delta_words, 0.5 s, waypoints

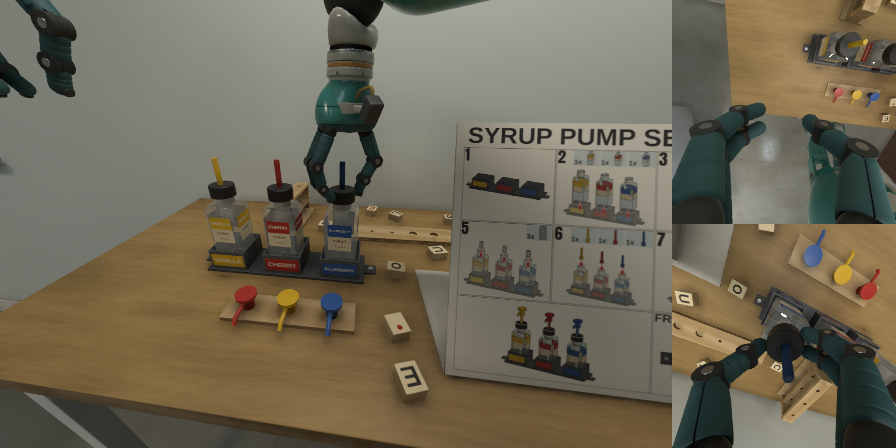R 12 123 346, -4 100 0, -93 -3 -38, 36, tips 0 -27 145, 12 26 147, -12 27 146. L -325 -22 284, 0 100 0, 100 0 -4, 40, tips 0 29 145, 12 -28 147, -12 -28 146. Base. Head 7 29. Camera 286, 0 48 88, 100 0 0

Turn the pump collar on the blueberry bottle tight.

R near 1 cw 50 close 18t500522492i500482494m500484495 L right 0 open 1t500500500i500500500m500499500 B500500500
